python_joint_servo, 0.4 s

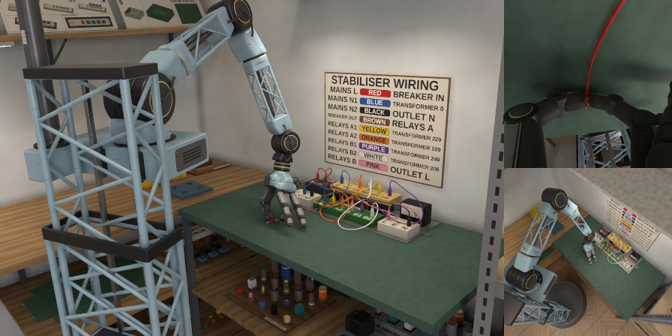R joints 0 62 -19 110 29 32 78, 523 -145 849, -33 4 -94, -45 -89 12, 4, tips 0 -17 158, 30 120 161, 0 10 161, -30 119 161. Torso joints 706. Camera -857 -792 1505, 85 45 -29, 45 -89 -5
arm.servo_j([-0.002, 1.090, -0.328, 1.921, 0.512, 0.564, 1.362])
arm.gripper.move(0.004)
arm.move_thumb(0.000, -0.017, 0.158)
arm.move_index(0.030, 0.120, 0.161)
arm.move_middle(0.000, 0.010, 0.161)
arm.move_ring(-0.030, 0.119, 0.161)
torso.move(0.706)

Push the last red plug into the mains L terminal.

arm.servo_j([-0.014, 1.050, -0.344, 1.942, 0.502, 0.585, 1.366])
arm.gripper.move(0.000)
arm.move_thumb(0.000, 0.000, 0.147)
arm.move_index(0.030, 0.107, 0.170)
arm.move_middle(0.000, -0.014, 0.143)
arm.move_ring(-0.030, 0.107, 0.170)
